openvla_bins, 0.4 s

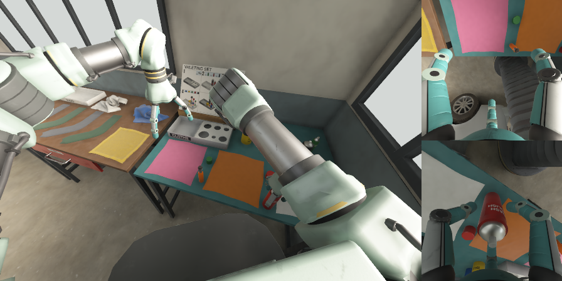R 259 231 579, 0 71 71, -96 -20 20, 61, tips 0 -39 147, 33 19 147, -33 19 147. L -158 -74 518, 0 71 71, 98 -15 15, 142, tips 0 82 147, 71 -41 147, -71 -41 147. Base. Head -12 45. Camera 661, 0 -71 -71

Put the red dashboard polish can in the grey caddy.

128 128 129 128 128 128 97 128 132 128 124 126 128 132 126 128 128 128 128 128 128 128 255 128 128 128 128 128 128 128 128 128 128 128 128 128 128
